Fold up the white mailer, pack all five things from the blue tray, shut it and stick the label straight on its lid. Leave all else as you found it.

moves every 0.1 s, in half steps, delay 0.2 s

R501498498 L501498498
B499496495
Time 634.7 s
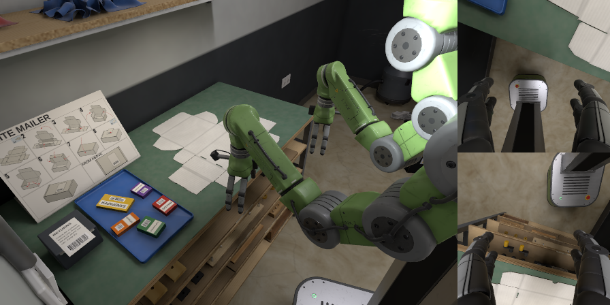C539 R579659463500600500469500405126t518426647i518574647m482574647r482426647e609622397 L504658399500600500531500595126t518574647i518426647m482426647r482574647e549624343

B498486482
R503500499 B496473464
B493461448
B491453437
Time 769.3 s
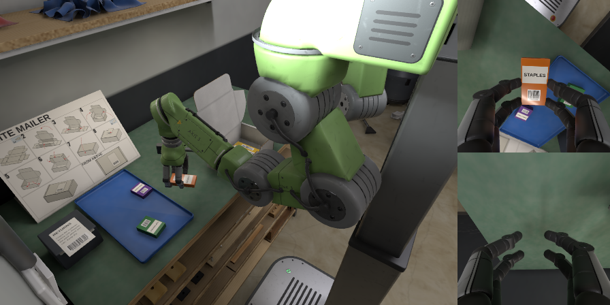C539 R539652546467591524441500420035t518474647i518525646m482525646r482475646e577613458 L456654412494600504486503401036t518527646i518474646m482474646r482526646e515605357

L598494576495550494500
L590496585498538497500
L581496594499526498500
L573496603500514500500
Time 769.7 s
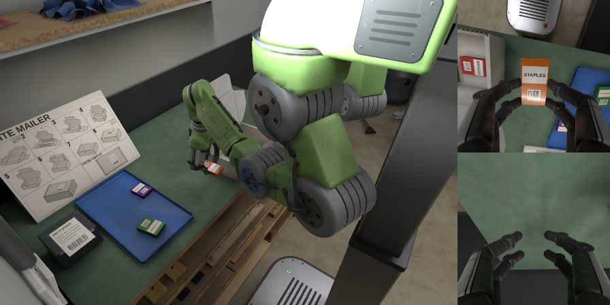C539 R539652546467591524441500420035t518474647i518525646m482525646r482475646e577613458 L477653427498600501450500414036t518527646i518474646m482474646r482526646e517604360

L566496611503506500500
L562498611504500502500
L562498611505500504500
L563496610505500504500
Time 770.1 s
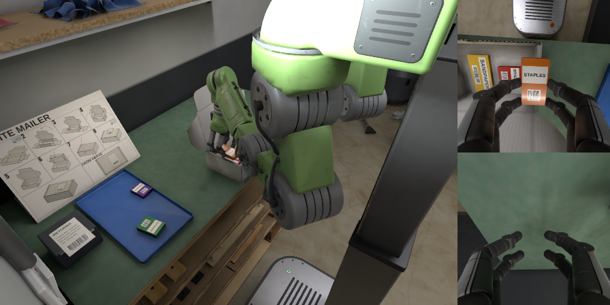C539 R539652546467591524440500420035t518474647i518525646m482525646r482475646e577613458 L492653449497600501442499418036t518527646i518474646m482474646r482526646e516601373

L562498609
L554512597
L540534580503500498500
L519572548501500494500
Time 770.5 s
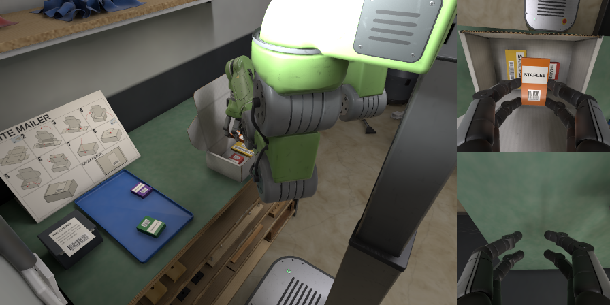C539 R539652546467591524440500420035t518474647i518525646m482525646r482475646e577613458 L504653471495600502442499418036t518527646i518474646m482474646r482526646e517597391

L503598520498500491500
L497590502498500494500
L496560498t500491498i500514496m500514497r500486496
L499528498t500497499i500505499m500505499r500495499
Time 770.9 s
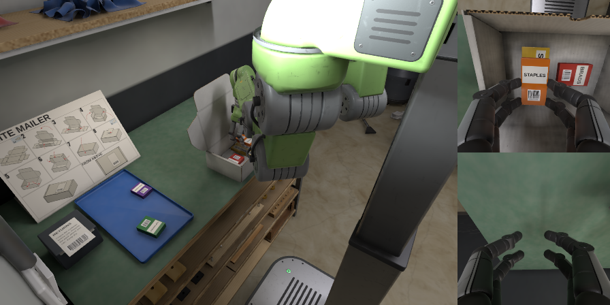C539 R539652546467591524440500420035t518474647i518525646m482525646r482475646e577613458 L507669481499600499442499418036t518527646i518474646m482474646r482526646e517598404

Lt500501500i500499500m500499500r500501500
Lt500501500i500499500m500499500r500501500
Lt500502500i500498500m500498500r500501500
Lt500502500i500498500m500498500r500502500
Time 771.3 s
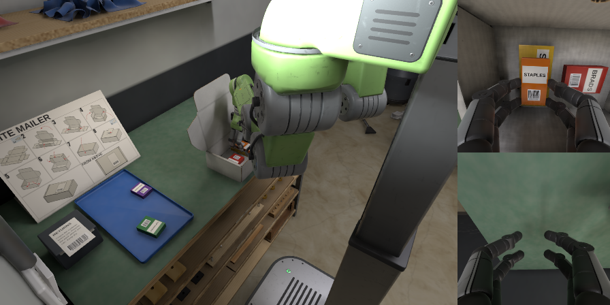C539 R539652546467591524441500420035t518474647i518525646m482525646r482475646e577613458 L507675481500600500442500418040t518528646i518473646m482472646r482528646e517600405

Lt500504500i500496500m500496500r500504500
Lt500502500i500497500m500497500
Lt500502500i500497500r500503500
Li500498500m500499500r500502500
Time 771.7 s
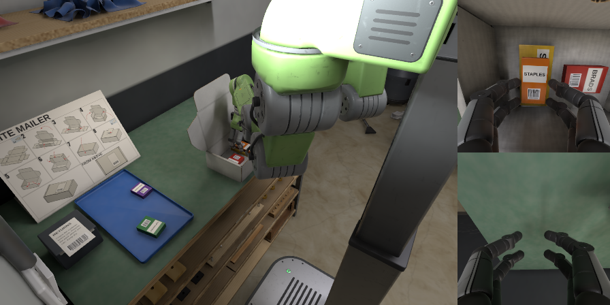C539 R539652546467591524441500420035t518474647i518525646m482525646r482475646e577613458 L507675481500600500442500418046t518532646i518470647m482469646r482530646e517601405

L502490496i500498500m500499500
L504448495502500503500
L506402491505500506500t500503500i500497500m500497500r500503500
L499390476506500508500t500508500i500491500m500491500r500508500
L487408457t500511500i500489500m500488500r500511500
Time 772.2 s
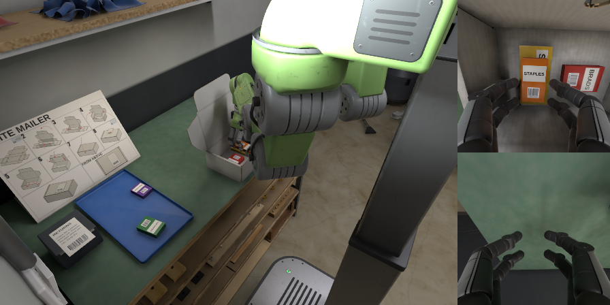C539 R539652546467591524441500420035t518474647i518525646m482525646r482475646e577613458 L507671481499600501442500418049t518533646i518467647m482468646r482533646e517600404

L466446425m500491500
L450480400
L439500383496500498500
L435500381495500496500
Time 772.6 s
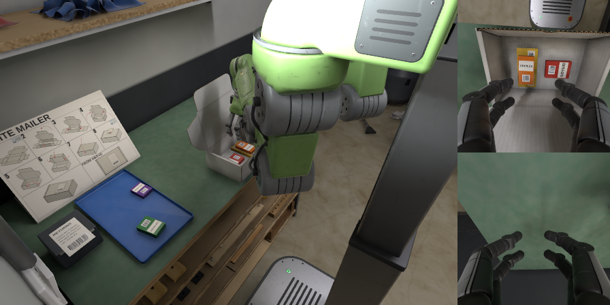C539 R539652546467591524441500420035t518474647i518525646m482525646r482475646e577613458 L505653473495600505442501418069t518543646i518458647m482457646r482542647e518596393

L438500381495500496500
L439502383495500496500
L438504384495498496500
L433504388
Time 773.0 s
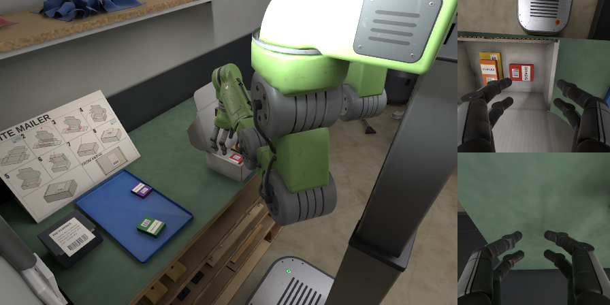C539 R539652546467591524441500420035t518474647i518525646m482525646r482475646e577613458 L492653449497600503442501418072t518544646i518456646m482456646r482544646e516600374

L425506391496496498500
L419510396496494498500
L412512401497490500500
L409514406497490500500
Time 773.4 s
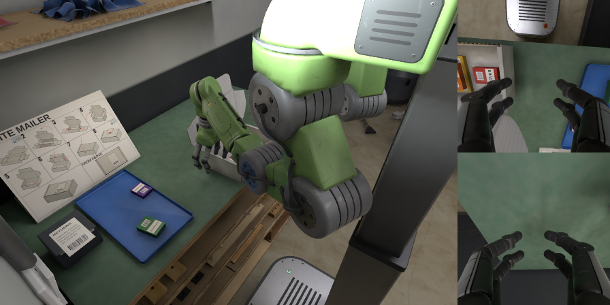C539 R539652546467591524441500420035t518474647i518525646m482525646r482475646e577613458 L478653427499600502443501418072t518544646i518456646m482456646r482544646e517602360

L406516408498488501500
L404516410498488501500
L404514410498488501500
L406516408498488501500
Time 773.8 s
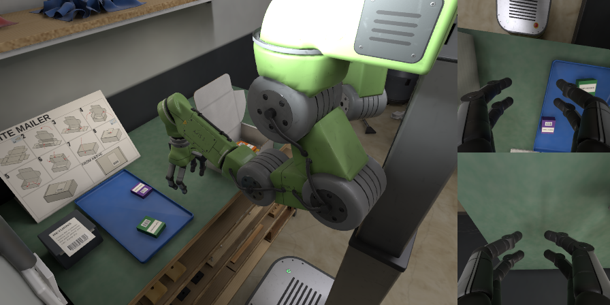C539 R539652546467591524441500420035t518474647i518525646m482525646r482475646e577613458 L460656408501600501449501414072t518544646i518456646m482456646r482544646e516604356

L406516408498488501500
L410514415498488504500
L441508445498492504500
hold
